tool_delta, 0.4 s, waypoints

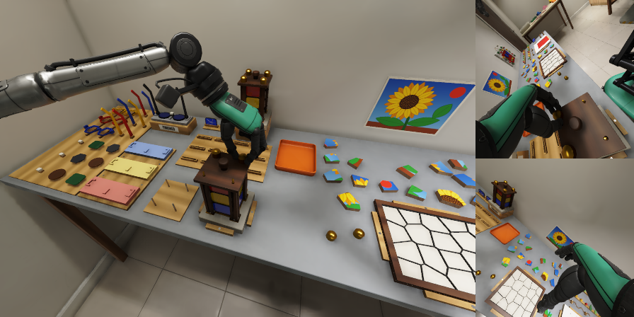R 409 43 188, 0 100 1, 16 -1 99, 96, tips 15 -12 123, 21 106 124, 4 106 125, -13 107 122, -28 104 102. L 4 282 313, 0 100 1, -96 0 26, 14, tips 15 -32 124, 24 -60 126, 7 -61 125, -10 -43 56, -22 -42 51. Base. Head 9 33. Camera 461, -2 68 73, 100 3 0

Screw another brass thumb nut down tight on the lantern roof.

R500500500 L499499500501500613486t500483495i498509497m500506498r500500500l500500500 B500500500
